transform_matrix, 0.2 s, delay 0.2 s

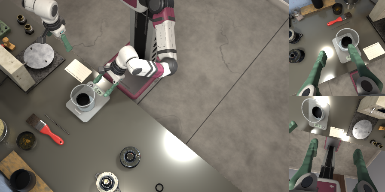R 526 18 1249, 0 0 -100, 0 -100 0, 100. L 530 254 1122, 63 -19 -75, -17 -98 10, 62. Camera 849 693 2321, -32 -21 -92, -65 76 5
right matrix: 1.000 0.000 -0.001 0.526 0.000 -1.000 0.000 0.018 -0.001 0.000 -1.000 1.249; gripper: 0.100
left matrix: 0.756 -0.174 0.631 0.530 -0.065 -0.979 -0.192 0.254 0.651 0.104 -0.752 1.122; gripper: 0.062

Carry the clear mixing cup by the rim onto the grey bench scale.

right matrix: 1.000 0.000 0.000 0.527 0.000 -1.000 0.000 0.018 0.000 0.000 -1.000 1.249
left matrix: 0.760 -0.176 0.625 0.516 -0.065 -0.978 -0.196 0.259 0.646 0.108 -0.756 1.134; gripper: 0.070
